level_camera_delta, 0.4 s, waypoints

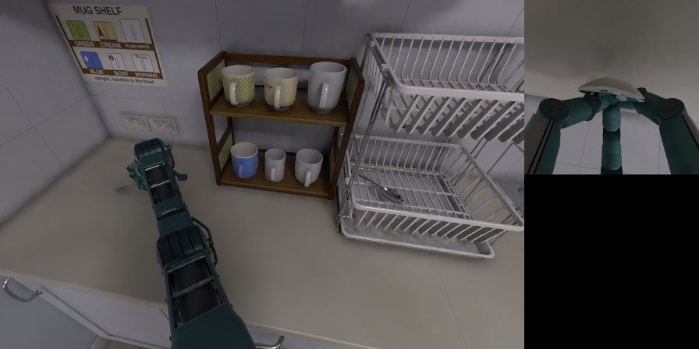R -395 521 566, -69 71 16, -42 -21 -88, 3, tips 0 -11 153, 11 6 153, -6 3 149. Base. Head -1 41. Camera 573, 0 66 75, 100 0 0

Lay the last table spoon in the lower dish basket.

R501497500500500500497t501508496i490492493m500501501 B500500500
